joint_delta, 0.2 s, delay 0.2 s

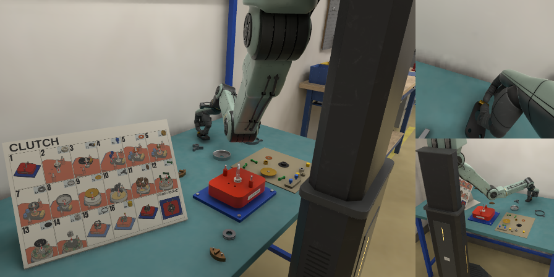R joints 47 35 65 21 -65 -23, 634 -453 20, 8 9 -99, 91 -42 4, 0, tips 22 42 128, 25 66 131, 8 54 76, -14 52 67. Torso joints 681. Base. Camera -231 635 587, 56 -73 -39, -79 -61 3

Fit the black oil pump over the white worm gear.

R465464563358519731500t501507497i501493497m500500500r500500500 B500500500
